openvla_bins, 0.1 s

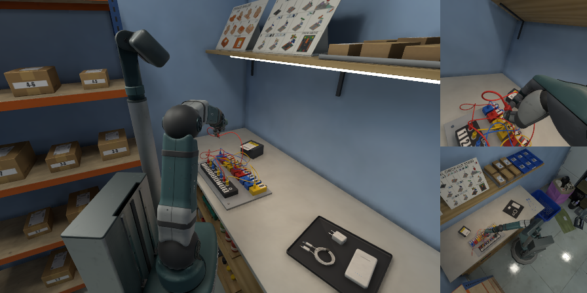R -13 -70 1138, -20 62 76, 58 -55 60, 1, tips 15 35 123, 16 58 125, 7 45 63. Base. Camera 742, -3 -89 -45

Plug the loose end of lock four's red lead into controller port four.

119 138 135 127 126 133 0 128 128 128 128 128 128 128 128 128 128 128 128
